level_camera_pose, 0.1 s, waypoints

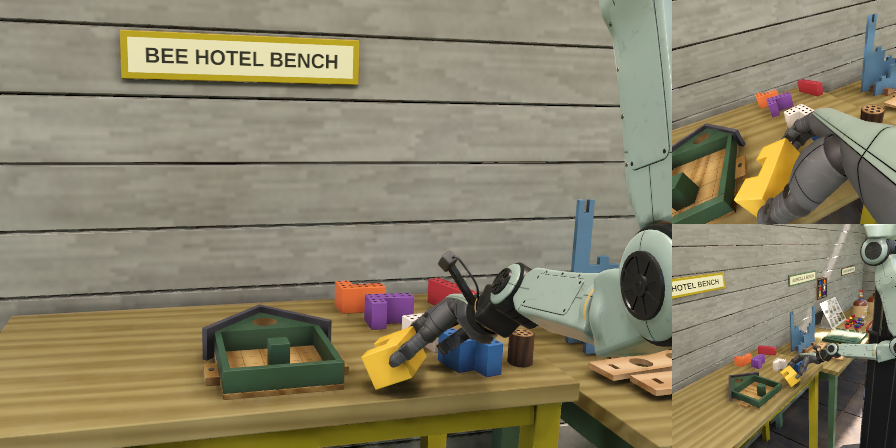R 127 389 1046, -70 67 26, 35 1 94, 95, tips 19 -2 149, 30 112 150, 8 112 150, -14 52 68. Base. Camera 460, 0 18 98, 100 -2 0
R532597512430567526535501594095t500500500i500500500m500500500r500500500 B500500500

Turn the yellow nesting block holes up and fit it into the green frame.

R530596513441578522536501593080t502529501i499485501m500485499
